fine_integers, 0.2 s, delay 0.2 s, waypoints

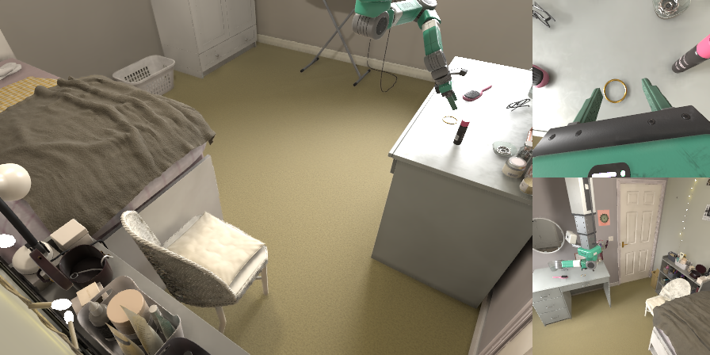R 372 -201 884, 52 -25 -82, -45 -90 0, 70. Base. Camera -576 -1506 1739, 4 74 -68, 99 -10 -5
37247,-20110,88357,27976,-6596,8843,6995,0,0,0

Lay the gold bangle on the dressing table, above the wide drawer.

37048,-20091,90357,27655,-6518,9497,6995,-19,4,-9
